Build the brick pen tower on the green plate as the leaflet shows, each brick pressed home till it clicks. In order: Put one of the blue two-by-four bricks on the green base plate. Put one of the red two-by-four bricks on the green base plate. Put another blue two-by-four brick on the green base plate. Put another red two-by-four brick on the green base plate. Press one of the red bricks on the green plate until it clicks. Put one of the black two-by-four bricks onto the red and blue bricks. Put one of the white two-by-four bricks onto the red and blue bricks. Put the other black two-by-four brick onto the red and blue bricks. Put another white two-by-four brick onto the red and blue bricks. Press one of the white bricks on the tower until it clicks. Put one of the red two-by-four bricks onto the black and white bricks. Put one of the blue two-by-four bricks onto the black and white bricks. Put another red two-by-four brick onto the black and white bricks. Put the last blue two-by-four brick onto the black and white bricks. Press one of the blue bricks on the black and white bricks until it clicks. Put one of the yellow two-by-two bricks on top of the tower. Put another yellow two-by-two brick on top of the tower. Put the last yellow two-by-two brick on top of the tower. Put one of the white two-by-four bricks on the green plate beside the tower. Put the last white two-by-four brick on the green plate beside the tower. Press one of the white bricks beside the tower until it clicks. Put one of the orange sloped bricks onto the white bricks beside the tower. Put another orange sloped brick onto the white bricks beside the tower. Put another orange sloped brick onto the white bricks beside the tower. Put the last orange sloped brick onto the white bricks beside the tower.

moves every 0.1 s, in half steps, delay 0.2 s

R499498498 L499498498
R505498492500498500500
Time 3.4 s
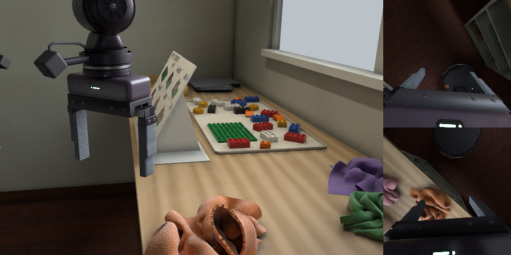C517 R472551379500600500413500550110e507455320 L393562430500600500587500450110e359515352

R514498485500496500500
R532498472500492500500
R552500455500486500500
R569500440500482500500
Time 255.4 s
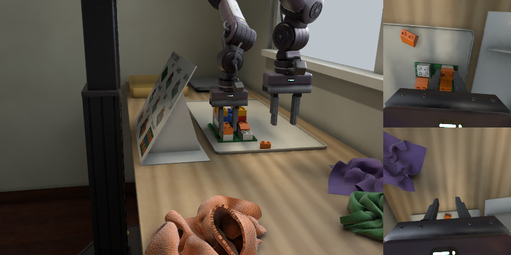C517 R559566483499600500401499486040e518456436 L529587536500600500401501486030e527482601

hold
hold
hold
R497504512500502500505 L498484501
R495512524500506500500 L497468503
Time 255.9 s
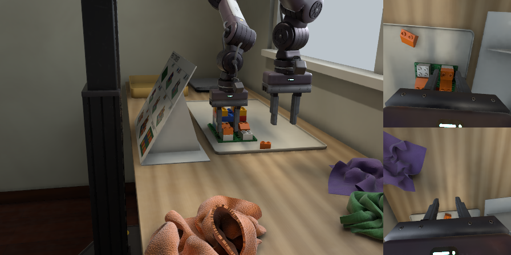C517 R559566483500600500401500486040e518456436 L529587536500600500401500486040e527482601

R494522544500514500500 L498450508
R493530562500520500500e541528532 L497438518
R493538577500522500500 L494444550
R493542585500524500500 L490456580e515474579
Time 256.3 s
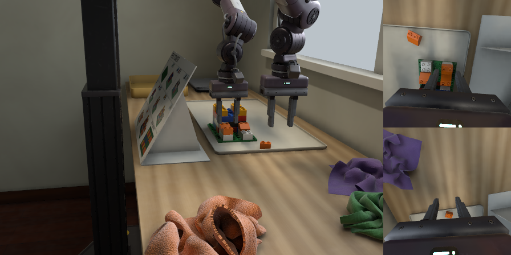C517 R559570490499600500400499494043e521459439 L529579537501600500401501486040e529480604

R490542587498526499500 L487472598e508472591
R490540582499526498500 L488484604e498476597
R491534568501522498500 L487490606e489480599
R493528554502516501500 L485494606e481478598
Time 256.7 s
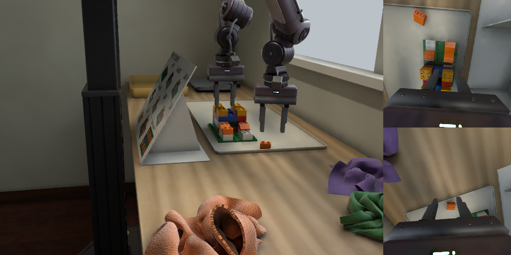C517 R557579509499600499401499513045e531468450 L527570555501600500401501486040e532474620

R496518536500510500500 L486494604
R498510522500506500500 L488494604
R497504512 L487496606
L487496606
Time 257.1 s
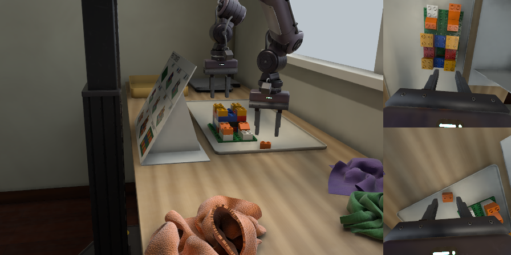C517 R557585519499600500403500524045e536476459 L525568578501600500401501486040e528469643

L487496606e439464587
L487496606e432460581
L487496606e425458575
L487494606
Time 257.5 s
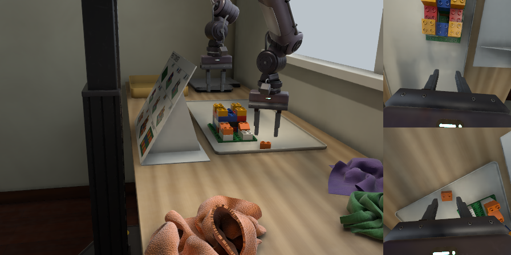C517 R557585520499600500403499524045e536477460 L522568602501600500401501486040e515462664

L488494604
L488496604
L488496604e400484539
L488494603e408486526
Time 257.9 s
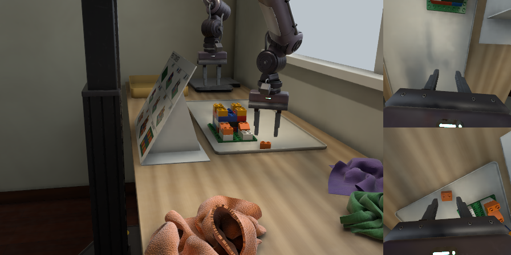C517 R556585520499600500403499524045e536477460 L520567626500600500401500486040e496454679

L487496590
L490496572
R499500498 L495496548
L499498527
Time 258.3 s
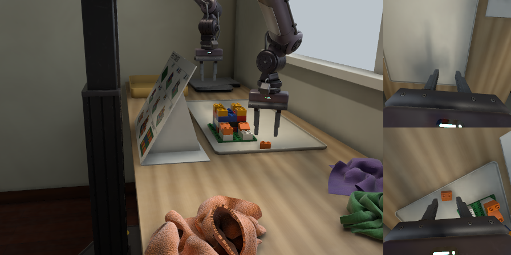C517 R556585520499600500403499524045e536477460 L517566647500600500401500486040e475450686

L499498510
L498498501
hold
hold
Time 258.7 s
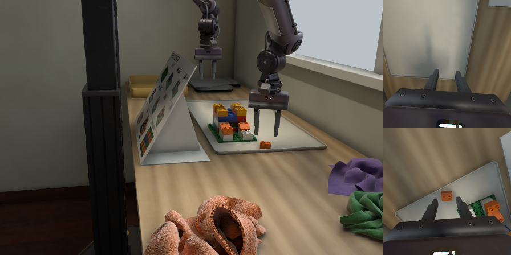C517 R557585520499600500403499524045e536477460 L517566653500600500401500486040e470448687

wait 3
R499500498 L499498496
hold
hold
L499500498
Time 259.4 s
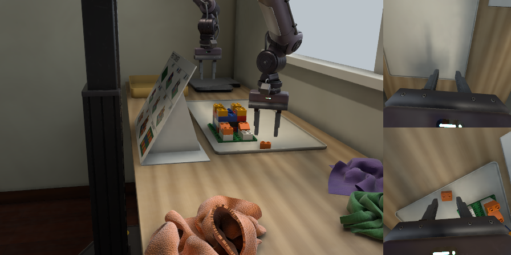C517 R556585520499600500403499524045e536477460 L517566652500600500401500486040e470448687

hold
R499500498
R499508498
R499516498501502498500
R498524499
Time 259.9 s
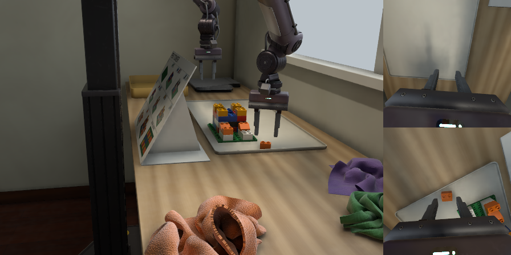C517 R557586520499600500403499524045e536477459 L517566652500600500401500486040e470449687

R500530500500500500500
R500526500
R499518498
R499508498
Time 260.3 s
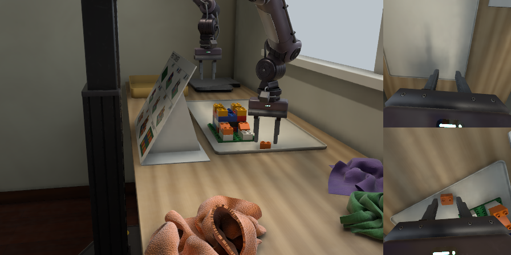C517 R557591520499600500403499525045e536479461 L517566652500600500401500486040e470449687

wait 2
R498498499500500500460
R498500499500500500460
R500500500500500500460
hold
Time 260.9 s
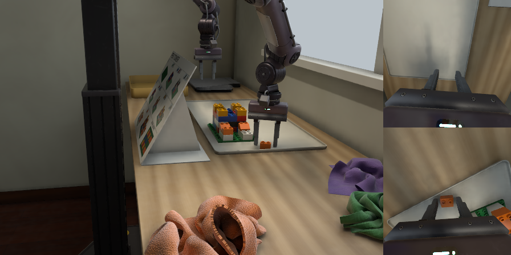C517 R556593520499600500403499525045e535480462 L517566652500600500401500486040e470448687

R499498498
R499498498501500498466
hold
hold
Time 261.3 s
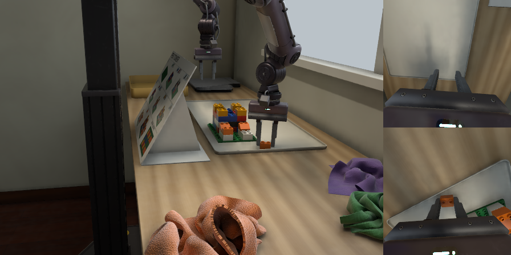C517 R557593520499600500403499525031e535480462 L517566652500600500401500486040e470449687

hold
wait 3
R498488499
R495476503500498500500
R487462515500490500500
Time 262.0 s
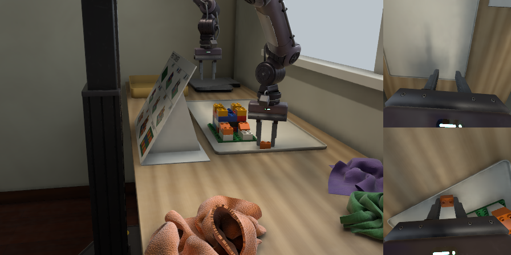C517 R557593520500600500403500525030e535480462 L517566652500600500401500486040e470449687

R477450531500480500500
R466452547499470502500
R459460559499464502500
R462474556500464500500
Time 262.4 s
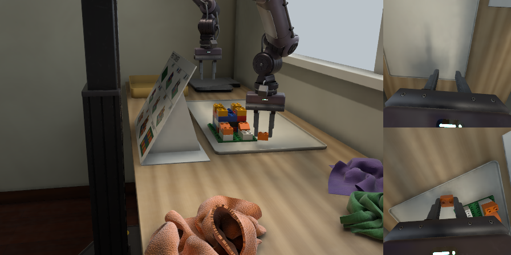C517 R554585524500600500401500517030e536478461 L517566652500600500401500486040e470449687

R469486545500470500500e521502537
R477498529500482500500
R488506513500492500500
R495506503500496500500
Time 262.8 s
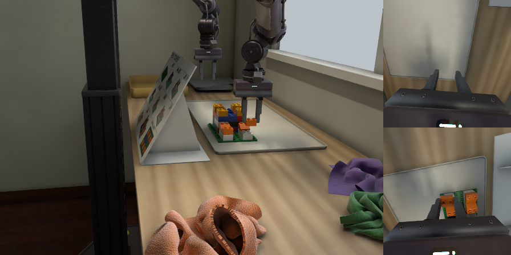C517 R546579536499600500400499491030e541478468 L517566652500600500401500486040e470448687

hold
hold
hold
hold
